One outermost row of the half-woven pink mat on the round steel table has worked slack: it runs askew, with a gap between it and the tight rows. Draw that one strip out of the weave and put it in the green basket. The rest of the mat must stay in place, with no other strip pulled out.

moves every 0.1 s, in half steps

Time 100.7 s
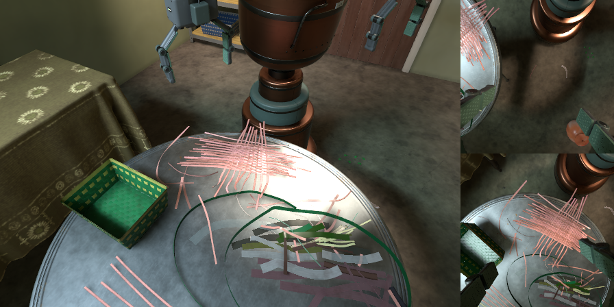C546 R477588405500600500587500549138e441494482 L602589434500600500587500550138e670536490

R500500500500500500460 L500500500500500500460
R503506503500498500460 L493506499500498500460
R507514504500494500460 L483516498501494501460
R513532507500486500460 L463534492500486503460
R520552508500478500460 L440554487502478504460
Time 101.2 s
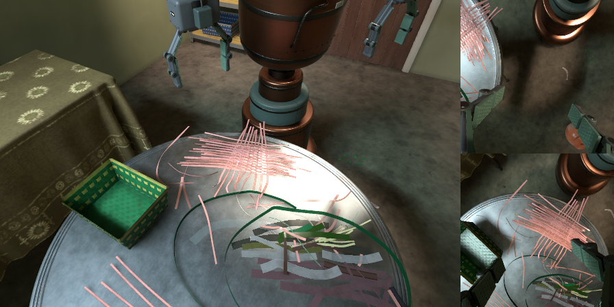C546 R479592406500600500585500553114e441494481 L598593433499600500585500553111e669537489

R527574509500470500460 L423572482502472507460
R534588513500466500460 L409584480502468507460
R537596513500462500460 L403590480502466507460
R540600516499460499460 L402592478502464507460
R539600517499458499460 L399592478503464508460
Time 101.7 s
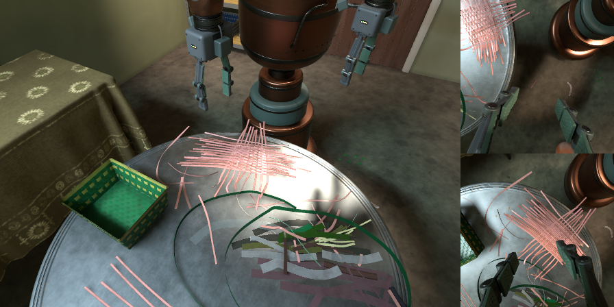C546 R486610408500600500569500573069e438501473 L580610429495600502570502572066e657546481

R540602516499458499463 L399594478503464508460
R540600516499458499500 L399594478503464508465
R540600516499460499500 L400594477503464508500
R540600516500460500500 L400592477504464507500e416554478
R540602516500460500500 L400592477504464507500e410554481
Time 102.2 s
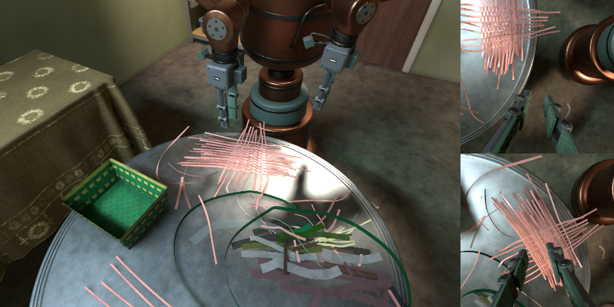C546 R494631411500600500545500590036e435516462 L559629424489599504549502587026e641558475

R536602515500462500500 L399594478504464507500e409554485
R534602513499466499500 L400594477504464507500
R526598511499474499500 L409594480504466507500
R519590507499482499500 L423594482503470506500
R510576504 L446584487502480504500
